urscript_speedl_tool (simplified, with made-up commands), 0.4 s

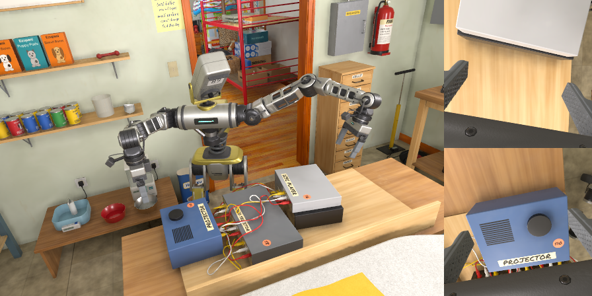R -346 606 878, 0 100 0, -33 0 94, 110. L 449 619 1078, -37 93 -4, -11 -1 99, 109. Base. Camera 897, -5 47 88, 99 10 0

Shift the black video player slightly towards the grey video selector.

halt
